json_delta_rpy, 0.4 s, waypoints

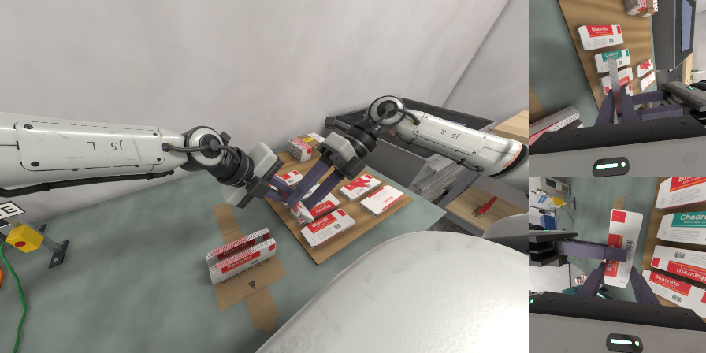R 317 -284 995, 12 70 -71, -12 -70 -71, 57. L 356 -287 991, -12 -70 -71, -16 -69 71, 14. Base. Camera 139 -51 1315, 62 -46 -64, -59 -81 0

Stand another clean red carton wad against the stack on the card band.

{"right": {"position": {"x": 0.2, "y": 0.2, "z": 0.2}, "rotation": {"roll": 0.0, "pitch": -0.1, "yaw": 0.0}, "grip": 0.53}, "left": {"position": {"x": -0.8, "y": 0.6, "z": 0.2}, "rotation": {"roll": -0.1, "pitch": 0.1, "yaw": 0.0}, "grip": 0.08}, "base": {"forward": -0.2, "left": 0.0, "turn_left": 0.0}}
